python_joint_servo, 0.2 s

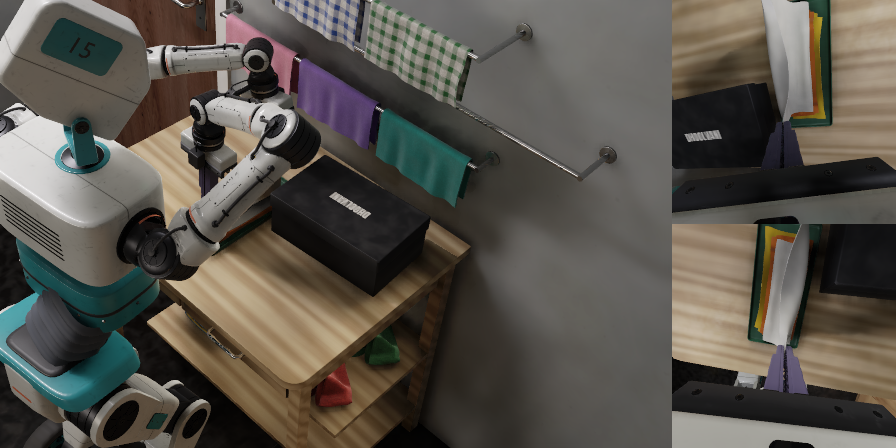R joints 136 23 -118 120 126 -64 83, 332 -65 143, 0 5 -100, -8 -100 -5, 3. L joints 98 -4 -83 52 97 -90 -129, 545 -83 153, 3 -20 -98, 9 98 -19, 2. Torso joints 281. Base. Camera -694 -1092 1480, 60 40 -70, 60 -79 7
right.servo_j([2.378, 0.410, -2.065, 2.096, 2.203, -1.112, 1.443])
right.gripper.move(0.003)
left.servo_j([1.715, -0.064, -1.447, 0.900, 1.694, -1.566, -2.249])
left.gripper.move(0.002)
torso.move(0.281)
base.move(0.000, 0.000, 0.000)

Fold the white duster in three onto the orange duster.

right.servo_j([2.365, 0.423, -2.089, 2.125, 2.168, -1.086, 1.454])
right.gripper.move(0.006)
left.servo_j([1.699, -0.087, -1.453, 0.887, 1.683, -1.550, -2.244])
left.gripper.move(0.000)
